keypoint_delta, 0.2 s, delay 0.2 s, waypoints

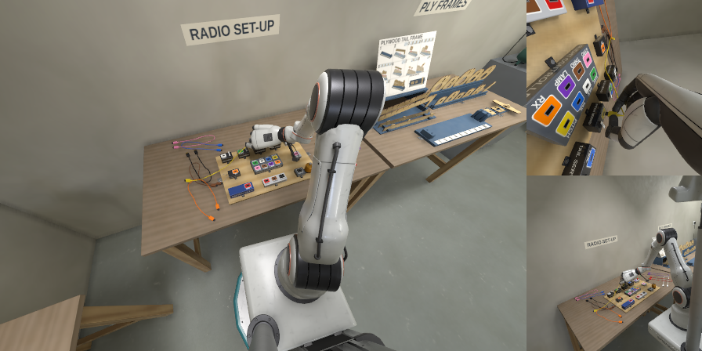R -36 648 680, -28 67 69, -95 -10 -28, 0, tips 25 52 154, 26 81 157, 9 64 88, -15 61 79, -32 60 72. Base. Camera 714, 0 81 58, 100 0 0

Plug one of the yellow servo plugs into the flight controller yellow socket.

R501508499503499502494498500t501512495i502488494m500500500r499501499l501500500 B500500500
